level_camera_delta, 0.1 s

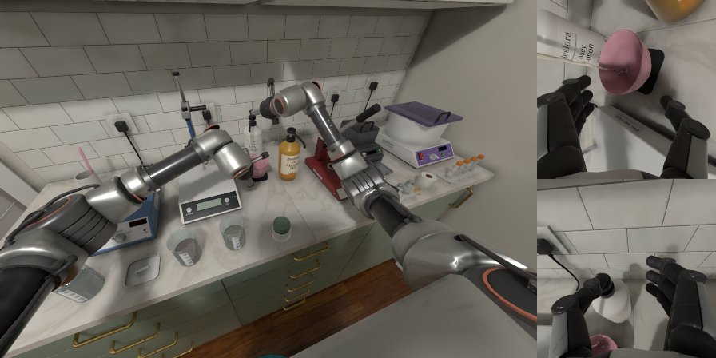R -27 283 742, -38 44 81, 91 1 42, 56, tips 0 -38 145, 23 36 146, 0 36 147, -23 36 147. L -84 431 547, 3 68 73, 35 68 -64, 100, tips 0 60 145, 23 -58 147, 0 -58 147, -23 -58 147. Camera 505, 0 66 75, 100 0 0

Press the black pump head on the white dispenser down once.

R500514501499500499501t500500500i500500500m500500500r500500499 L500501501500500500500t500500500i500500500m500500500r500500500
